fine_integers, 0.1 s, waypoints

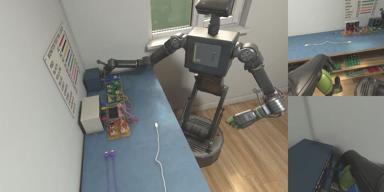R 285 -810 66, 33 -37 -87, -74 -67 1, 1, tips 16 35 106, 18 56 109, 7 45 63, -10 44 56, -23 42 51. L 361 259 137, -29 -41 -86, -82 57 0, 15, tips 17 -26 107, 17 -68 108, 7 -44 74, -10 -40 66, -21 -39 60. Base. Camera 1125 267 898, -60 -47 -65, -55 83 -9
28532,-81028,6553,26022,-11421,6853,77,1603,3473,10597,1848,5620,10870,655,4480,6284,-985,4368,5593,-2251,4246,5078,36077,25881,13689,12319,-23513,3335,1528,1722,-2569,10667,1731,-6803,10802,652,-4391,7413,-1006,-4013,6619,-2148,-3874,5990,0,0,0

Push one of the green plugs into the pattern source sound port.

28472,-80793,6389,25982,-11423,6917,0,1896,5069,9792,2135,4023,9866,651,4478,6203,-1016,4312,5565,-2222,4244,5080,36074,25870,13695,12313,-23507,3348,1570,1732,-2540,10688,1778,-6820,10779,652,-4405,7348,-1009,-4018,6612,-2121,-3867,5995,35,0,6
